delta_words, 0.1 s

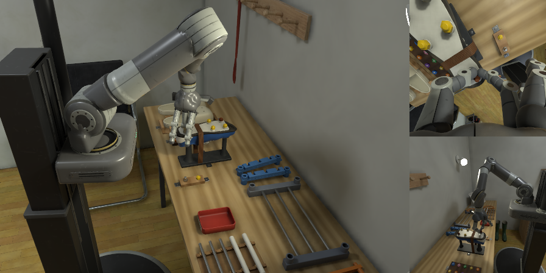R -51 747 1220, 1 100 -1, -30 0 -95, 0, tips 0 -13 174, 30 107 170, 0 9 174, -30 112 167. Base. Camera 937, 1 54 84, 100 -2 0

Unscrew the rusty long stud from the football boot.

R left 13 up 2 away 5 cw 6 tipleft 1 open 30t500484502i500516489m500519504r500512491 B499500502
